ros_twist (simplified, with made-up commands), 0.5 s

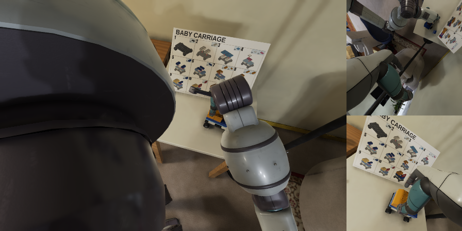R 426 312 898, -1 0 -100, 76 65 -1, 42, tips 21 15 153, 21 101 154, 9 54 93. L 613 270 1408, 90 -3 -44, 36 63 69, 53, tips 22 -8 153, 21 -108 154, 9 -54 93. Base. Head 67 62. Camera 131 60 1444, 18 44 -88, 92 -38 0

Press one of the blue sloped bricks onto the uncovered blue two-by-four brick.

right_twist: {linear: {x: -0.174, y: 0.044, z: -0.010}, angular: {x: -0.01, y: -0.01, z: -0.23}}
right_gripper: {position: 0.032}
right_thumb: {thumb_x: 0.001, thumb_y: 0.007, thumb_z: 0.000}
right_index: {index_x: 0.002, index_y: -0.011, index_z: 0.001}
right_middle: {middle_x: 0.000, middle_y: 0.000, middle_z: 0.000}
left_twist: {linear: {x: 0.000, y: 0.000, z: 0.000}, angular: {x: 0.00, y: 0.00, z: 0.00}}
left_gripper: {position: 0.053}
left_thumb: {thumb_x: 0.000, thumb_y: 0.000, thumb_z: 0.000}
left_index: {index_x: 0.000, index_y: 0.000, index_z: 0.000}
left_middle: {middle_x: 0.000, middle_y: 0.000, middle_z: 0.000}
cmd_vel: {linear: {x: 0.000, y: 0.000}, angular: {z: 0.000}}
head: {pan: 0.00, tilt: 0.00}
